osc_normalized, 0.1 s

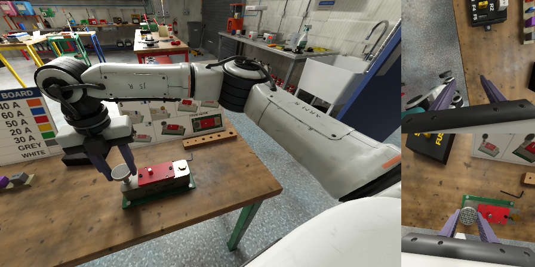R 464 38 108, 1 0 -100, -18 -98 0, 49. L 390 293 121, 0 0 -100, 98 -18 0, 74. Base. Camera 145 -40 459, 67 -36 -65, -47 -88 0

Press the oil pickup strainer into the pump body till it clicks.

[0.000, 0.000, 0.000, 0.000, 0.000, 0.000, -0.03, 0.000, 0.000, 0.000, 0.000, 0.000, 0.000, -0.15, 0.000, 0.000, 0.000]
